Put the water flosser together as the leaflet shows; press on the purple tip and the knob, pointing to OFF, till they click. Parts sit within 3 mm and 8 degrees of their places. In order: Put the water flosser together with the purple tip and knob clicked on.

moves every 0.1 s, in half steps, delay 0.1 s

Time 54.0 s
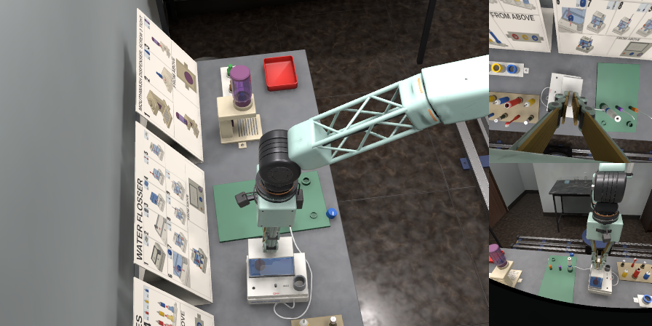C554 R493843439491600499497501600011e608709440

hold
hold
R500502500
hold
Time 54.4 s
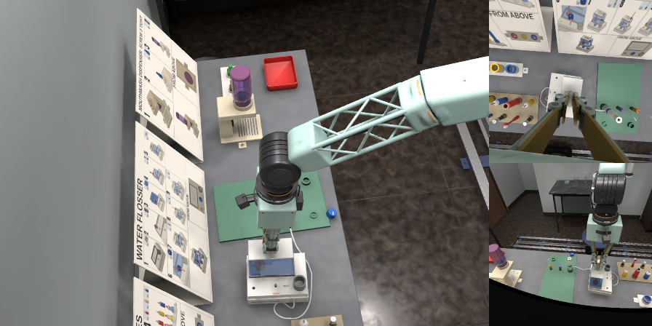C554 R493845439491600499497501600011e608710440

hold
R500502500500500500513
hold
hold
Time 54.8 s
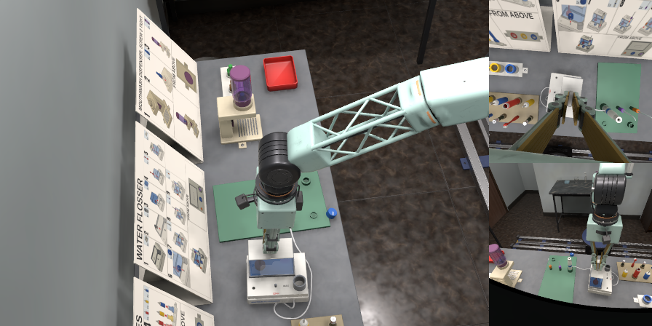C554 R493845439491600499497501600013e607710440

hold
hold
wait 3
R500476500
R502452501500498500500
